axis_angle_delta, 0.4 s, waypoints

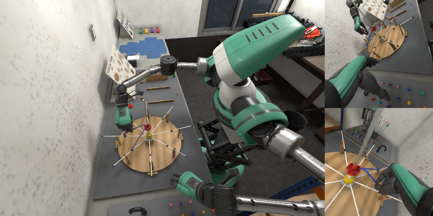R 607 18 155, -8 5 -100, 4 100 5, 0, tips 16 40 124, 16 55 126, 7 44 68, -9 41 61, -21 40 55. L 379 349 176, 0 1 -100, -57 82 1, 96, tips 15 12 123, 21 -106 124, 4 -106 125, -12 -107 122, -28 -104 102. Base. Camera 494 516 826, -8 -68 -73, -99 14 -2

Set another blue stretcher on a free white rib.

right position: -0.3 -0.2 -1.0; rotation: 0.14 -0.95 0.28 3.8; thumb: 0.1 0.5 -0.2; index: 0.1 -0.5 -0.2; middle: 0.0 0.0 0.0; ring: 0.0 0.0 0.0; little: 0.0 0.0 0.0
left position: 0.0 0.0 0.0
base: 0.0 0.0 0.0
